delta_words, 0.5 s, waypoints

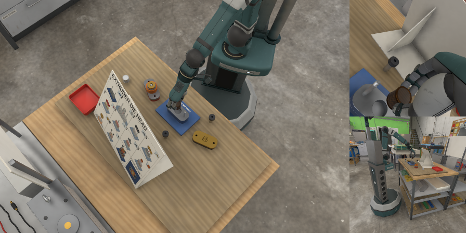R 29 1194 575, 0 100 0, -67 0 -74, 25, tips 15 30 124, 21 71 125, 4 69 124. Base. Camera 2137, 1 92 39, 100 -1 0

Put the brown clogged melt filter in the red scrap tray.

R left 21 up 122 away 9 tipnear 1 cw 5 tipright 1 close 15t502518494i499487497m500498499 B500500500
